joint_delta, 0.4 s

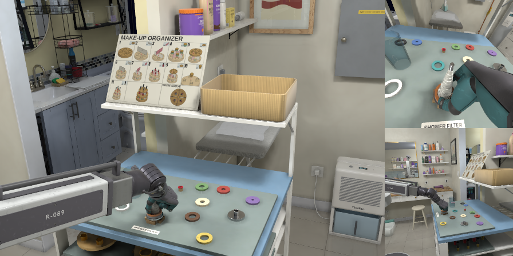R joints 15 79 53 25 -49 3, 670 -62 58, 2 46 -89, 94 -32 -14, 19, tips 17 18 122, 15 72 123, 7 32 70, -8 28 64, -17 31 56. Torso joints 697. Base. Camera -277 -718 775, 83 44 -35, 46 -89 -4

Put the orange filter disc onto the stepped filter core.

R499499500499501501505t500496500i500504500m500500500r500500499l500500501 B500500500
